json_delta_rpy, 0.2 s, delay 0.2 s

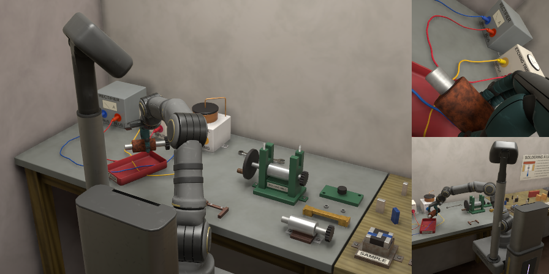R 431 396 100, 0 0 -100, 72 70 0, 31, tips 13 17 105, 18 59 106, 4 60 106. Base. Camera -874 -621 961, 76 46 -45, 51 -86 -1

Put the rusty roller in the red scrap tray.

{"arm": {"position": {"x": -1.0, "y": 4.4, "z": -10.7}, "rotation": {"roll": 0.2, "pitch": -0.3, "yaw": 0.8}, "grip": 0.20}}
